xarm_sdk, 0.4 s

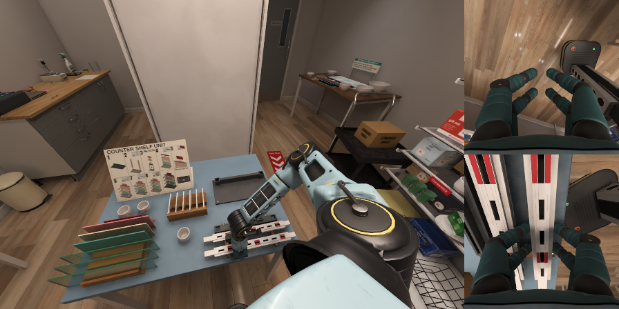R 297 -240 769, 0 -1 -100, -88 48 0, 28, tips 19 -22 131, 19 23 131, -19 23 131, -19 -22 131. L 205 500 1109, 0 0 -100, 0 -100 0, 12, tips 19 15 131, 19 -14 131, -19 -14 131, -19 14 131. Base. Head -40 40. Camera 117 -54 1511, 59 -49 -64, -64 -77 0
right.set_servo_cartesian([296.9, -239.7, 769.1, -179.8, -0.2, -118.7])
right.set_gripper_position(216)
right.move_thumb(18.7, -21.7, 131.2)
right.move_index(18.6, 22.9, 131.4)
right.move_middle(-18.6, 23.1, 131.1)
right.move_ring(-18.6, -21.7, 131.2)
left.set_servo_cartesian([204.6, 500.4, 1108.8, 179.9, 0.2, 0.2])
left.set_gripper_position(93)
left.move_thumb(18.6, 14.5, 131.2)
left.move_index(18.6, -13.9, 131.1)
left.move_middle(-18.6, -13.9, 131.1)
left.move_ring(-18.6, 14.2, 131.1)
base.move(0.0, 0.0, 0.0)
head.move(-40.0, 40.0)

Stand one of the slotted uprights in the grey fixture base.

right.set_servo_cartesian([297.2, -240.3, 782.9, -179.8, -0.2, -118.7])
right.set_gripper_position(87)
right.move_thumb(18.7, 1.3, 121.2)
right.move_index(18.6, -13.1, 113.3)
right.move_middle(-18.6, -12.9, 113.1)
right.move_ring(-18.6, 11.3, 114.2)
left.set_servo_cartesian([204.7, 500.4, 1108.7, 179.9, 0.1, 0.2])
left.set_gripper_position(96)
left.move_thumb(18.6, 14.7, 131.3)
left.move_index(18.6, -13.9, 131.2)
left.move_middle(-18.6, -13.9, 131.2)
left.move_ring(-18.6, 14.6, 131.2)
base.move(0.2, 0.0, 0.0)
